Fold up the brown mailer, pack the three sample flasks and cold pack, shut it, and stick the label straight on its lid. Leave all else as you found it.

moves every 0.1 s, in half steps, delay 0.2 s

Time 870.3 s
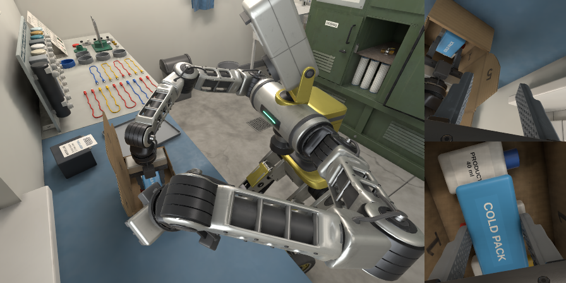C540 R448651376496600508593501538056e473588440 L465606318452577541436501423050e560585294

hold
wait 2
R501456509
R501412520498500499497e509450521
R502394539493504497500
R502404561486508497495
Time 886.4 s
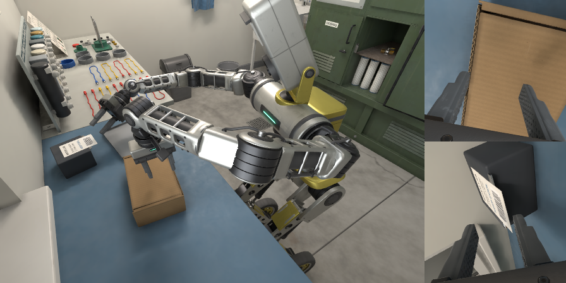C540 R386633428453536420530592523042e476619506 L458629370506600507407508463058e518578330

L451462466514498525500
L453464467515498523500
L468476477509500514500
L487490490
L497500501499500502500
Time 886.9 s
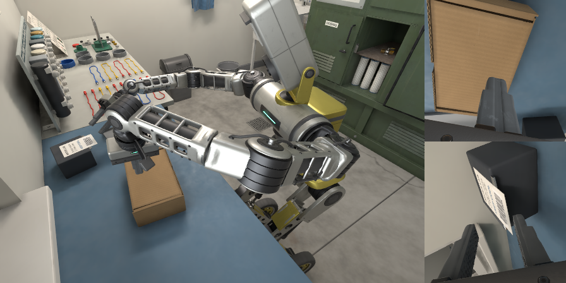C540 R386633428452535419529593524042e476619506 L446618360484597519408493462000e521578325

hold
hold
R492510482 L500500500
R482518465
R478520457
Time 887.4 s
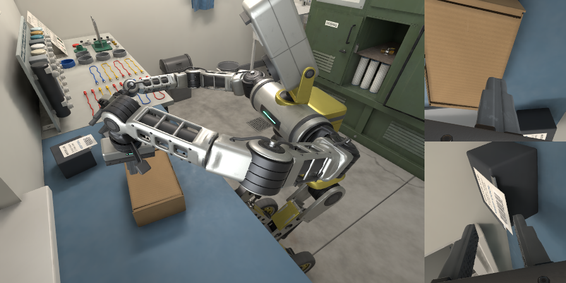C540 R386633428452535419528593524042e476619506 L444617359482596521408491462000e521578325

R479516466500500500460
R488508480500500500460
R496504494500500500466
R500500500
hold
